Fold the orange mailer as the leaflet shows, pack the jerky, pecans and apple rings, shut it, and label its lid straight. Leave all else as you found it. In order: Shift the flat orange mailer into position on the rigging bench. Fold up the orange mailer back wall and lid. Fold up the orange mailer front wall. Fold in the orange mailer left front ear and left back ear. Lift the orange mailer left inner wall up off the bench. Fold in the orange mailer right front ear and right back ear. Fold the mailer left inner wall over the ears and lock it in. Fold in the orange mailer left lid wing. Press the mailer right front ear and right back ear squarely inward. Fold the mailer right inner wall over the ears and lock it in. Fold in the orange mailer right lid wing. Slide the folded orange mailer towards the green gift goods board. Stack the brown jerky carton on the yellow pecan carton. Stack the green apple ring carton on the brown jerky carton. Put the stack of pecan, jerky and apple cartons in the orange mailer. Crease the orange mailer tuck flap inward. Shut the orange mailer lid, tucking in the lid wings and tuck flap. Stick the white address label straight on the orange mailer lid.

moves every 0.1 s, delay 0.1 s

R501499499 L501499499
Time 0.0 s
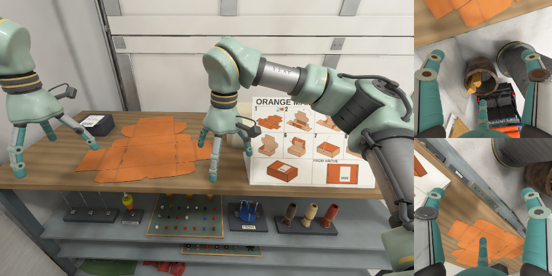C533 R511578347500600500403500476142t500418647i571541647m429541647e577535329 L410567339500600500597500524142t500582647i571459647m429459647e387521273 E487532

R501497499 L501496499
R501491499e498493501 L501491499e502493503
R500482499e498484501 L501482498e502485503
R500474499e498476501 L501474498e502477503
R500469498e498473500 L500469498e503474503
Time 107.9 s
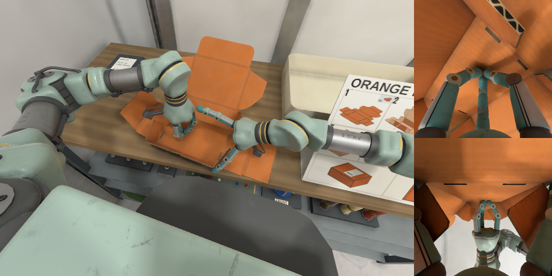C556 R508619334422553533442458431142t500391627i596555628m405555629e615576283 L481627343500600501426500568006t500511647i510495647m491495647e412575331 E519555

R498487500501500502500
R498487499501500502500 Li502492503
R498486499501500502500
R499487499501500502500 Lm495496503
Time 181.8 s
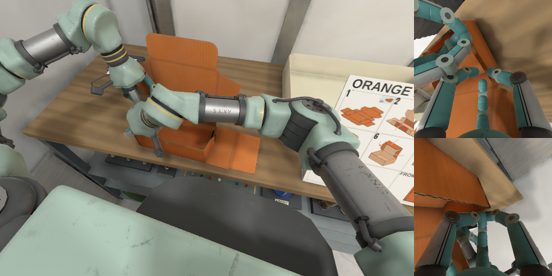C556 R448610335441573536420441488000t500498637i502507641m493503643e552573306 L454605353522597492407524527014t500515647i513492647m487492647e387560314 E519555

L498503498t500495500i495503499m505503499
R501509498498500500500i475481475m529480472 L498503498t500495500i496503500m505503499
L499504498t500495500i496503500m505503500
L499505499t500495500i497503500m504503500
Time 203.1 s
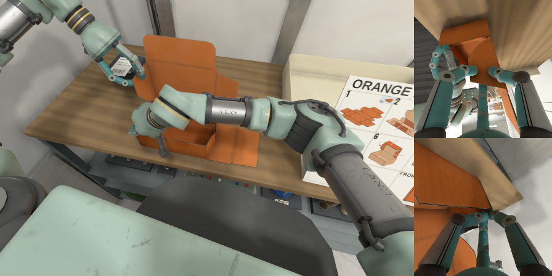C556 R451611334440572535421440488001t500503640i503511648m490507649e556574306 L452584360556582487492521597025t500521646i519490647m482490647e384557311 E519555

L508500496488483503500
L508501497489483503500
L508501497489483503500
L508501498488483502500
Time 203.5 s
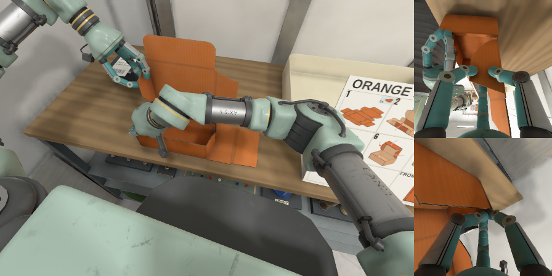C556 R451611334440572535421440488001t500503640i503511648m490507649e556574306 L455584359555582487472533590025t500521646i519490647m482490647e384558311 E519555

L507501498488483502500i499498500
L507501499488483503500
L507501499489483503500
L509501499488482503500
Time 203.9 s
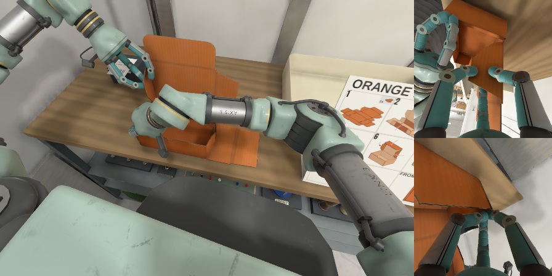C556 R451611334440572535421440488001t500503640i503511648m490507649e556574306 L458585358556582487450546574025t500521646i518490646m482490647e386559313 E519555

L510501499489483502500
L508501500493489502500i499497501
L504500500497495501500
hold
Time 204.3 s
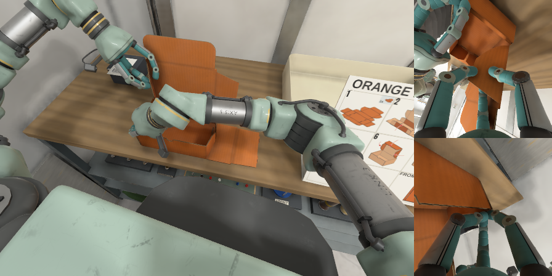C556 R451611334440572535421440488001t500503640i503511648m490507649e556574306 L460586358556582487437552558025t500521646i518490646m482490647e386560314 E519555

hold
hold
Li500499500
L501499499
Li500499499
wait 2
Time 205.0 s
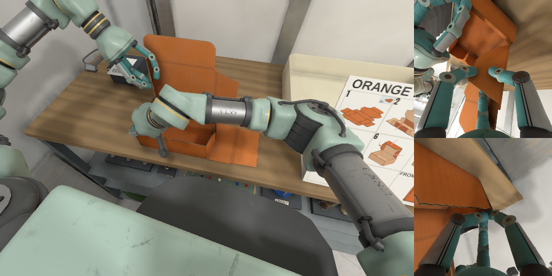C556 R451611335440572535421440488001t500503640i503511648m490507649e555574306 L460586359556582487437552557025t500521646i518489647m482490647e387560314 E519555

L500499499501501500500i500499500
L497498499504506499500
L494497499508512498500
L492497499511516497500
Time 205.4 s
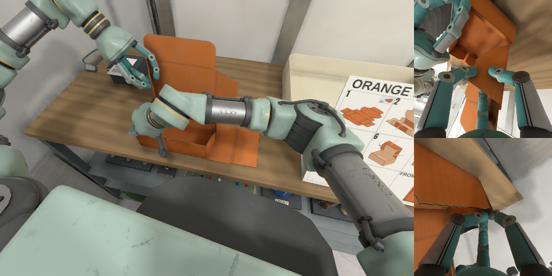C556 R451611334440572535421440488001t500503640i503511648m490507649e555574306 L460586358556582487438551560025t500521646i518489646m482490647e386560314 E519555

L492497499512517497500
L493497499512517497500
L494497499512517497500i500500501
L494497500512517497500
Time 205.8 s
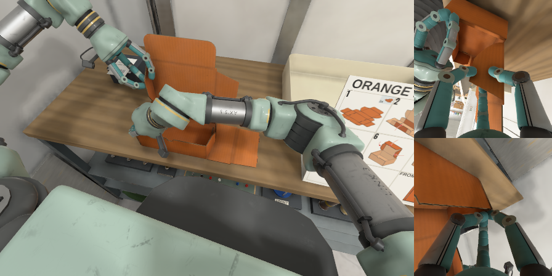C556 R451611335440572535421440488001t500503640i503511648m490507649e555574306 L457585358556582487455543578026t500521646i518488646m482490647e385559312 E519555

L494497500511517498500i500501500
L494497501511517498500
L494497502512517498500
L494497502512517497500
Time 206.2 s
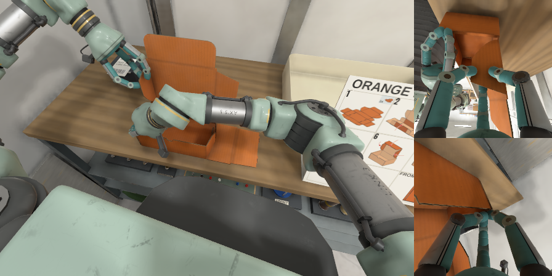C556 R451611335440572535421440488001t500503640i503511648m490507649e555574306 L454584359556582487478530593026t500521646i519489647m482490647e384558311 E519555

L493497502512517497500i499500500
L492494500510515497500
L492490497508512498500
L491484492505507499500
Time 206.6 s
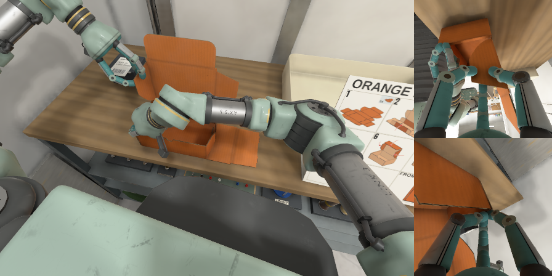C556 R451611334440572535421440488001t500503640i503511648m490507649e555574306 L452583360556582487497518598025t500521646i518490647m482490647e383557311 E519555

L491479489503504500500
L490476486502502500500
L490477487501502500500
L493484491
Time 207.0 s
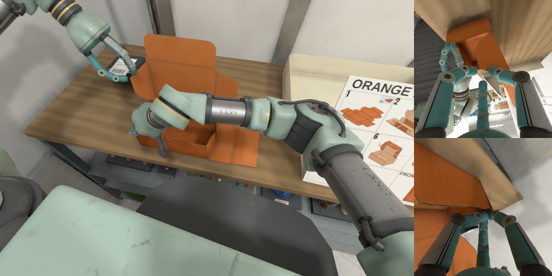C556 R451611334440572535421440488001t500503640i503511648m490507649e555574306 L448577356556582488504512599025t500521646i518489647m482490647e381554308 E519555

hold
hold
hold
R502506500 L499505505497497499500t500496500i496502500m504502500
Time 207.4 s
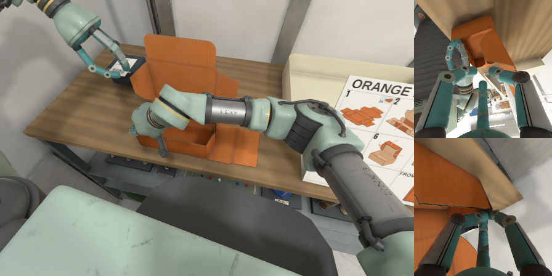C556 R451611335440572535421440488001t500503640i503511648m490507649e555574306 L446573354556582487505512599025t500521646i518489647m482490647e380553307 E519555

R502505500 L497510511495494499500t500495500i496503500m505503500
L496515515493491499500t500495500i495503500
R501505500 L495515515493491499500t500495500i495503500m505503500
L496514515493491498500t500495500i495503500m504503500
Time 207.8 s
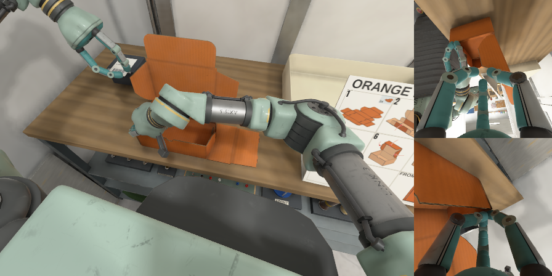C556 R451611335440573535421440488001t500503640i503511648m490506649e556574306 L445576358557581486499517598016t500516646i514492647m486492647e381554308 E519555

L496514515493491498500t500497498i495503497m505503497
L496514515493491499500t500488494i484509490m516509490
L497514514493491499500t500497499i495503498m505503498
L502512510495493499500t500492496i489506494m511506494
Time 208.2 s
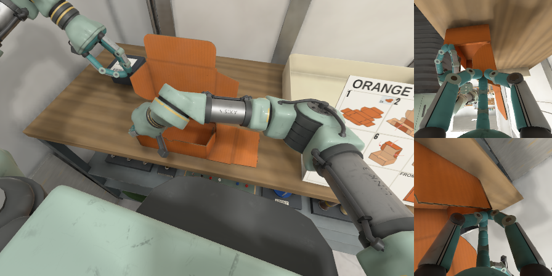C556 R451611334441573535421440488001t500503640i503511648m490506649e555574306 L443582364561578486488527596000t500509644i507496644m493496644e383556310 E519555

L508510505497496499500t500498499i496502498m504502498
L512508501t500500501i499500500m501500500
L515507498t500503502i504497502m497497502
L515504497
